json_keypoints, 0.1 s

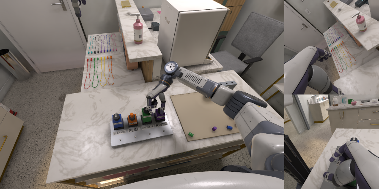R 417 -149 168, -73 4 -69, -1 100 8, 18, tips 15 24 125, 15 70 126, 7 44 74, -10 40 66, -21 39 59. L 620 81 560, 0 0 -100, -100 0 0, 96, tips 15 12 123, 21 -106 124, 4 -106 125, -13 -107 122, -28 -104 102. Base. Camera 125 -15 688, 62 -13 -77, -20 -98 0
{"right": {"points": [504.0, -153.9, 250.6, 417.2, -167.2, 166.7, 416.7, -129.8, 169.7], "thumb": [15.2, 24.4, 124.5], "index": [15.0, 70.0, 125.9], "middle": [6.6, 43.9, 74.3], "ring": [-9.8, 40.0, 66.0], "little": [-21.3, 39.2, 59.5]}, "left": {"points": [619.9, 80.8, 679.7, 561.9, 80.7, 559.7, 677.9, 80.8, 559.7], "thumb": [15.1, 12.0, 123.1], "index": [21.1, -105.7, 124.2], "middle": [4.0, -106.2, 125.3], "ring": [-12.5, -106.9, 121.5], "little": [-28.1, -104.4, 102.2]}, "base": [0.0, 0.0, 0.000]}

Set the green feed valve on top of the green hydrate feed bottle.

{"right": {"points": [478.6, -181.0, 246.0, 400.7, -207.0, 156.5, 394.2, -170.2, 159.3], "thumb": [15.2, 23.9, 124.5], "index": [14.8, 69.7, 125.9], "middle": [6.5, 44.0, 74.6], "ring": [-9.9, 39.9, 65.9], "little": [-20.7, 38.7, 59.7]}, "left": {"points": [619.7, 80.6, 679.8, 561.7, 80.5, 559.7, 677.7, 80.6, 559.8]}, "base": [0.0, -0.1, 0.000]}
